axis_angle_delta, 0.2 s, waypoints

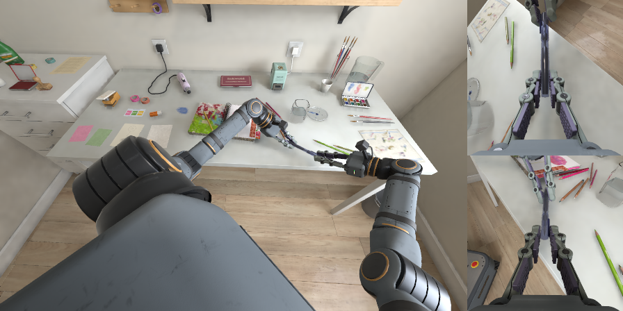R 600 103 66, -11 88 -46, 99 15 5, 15. L 582 225 52, 42 -68 -61, -89 -16 -43, 12. Camera 103 55 592, 39 43 -82, 74 -67 0

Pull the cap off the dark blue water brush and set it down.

right position: 0.1 0.7 -0.2; rotation: -0.29 -0.49 0.82 0.3; gripper: 2.9
left position: -0.1 0.7 -0.1; rotation: 0.23 0.38 0.90 1.1; gripper: 0.0
